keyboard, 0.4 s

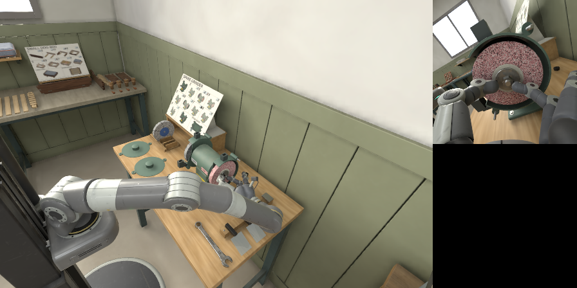R 76 715 730, -62 -1 78, 67 50 54, 24, tips 0 -24 158, 30 125 157, 0 24 161, -30 125 157. Base. Camera 882, 3 58 81, 100 -5 0

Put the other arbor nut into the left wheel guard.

> d8 r2 w3 x4 middle 0 -1 1
